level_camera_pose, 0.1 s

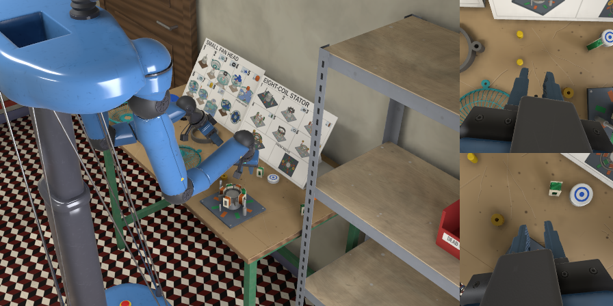R 61 1319 1777, 6 88 47, 99 1 -15, 26. L -50 1287 1925, 49 83 25, 45 0 -89, 26. Base. Camera 1403, 0 57 82, 100 0 0
R515830694506588547599501485026 L488822731549583525545500411026 B500500500

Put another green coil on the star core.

R521832699513589544596500471034
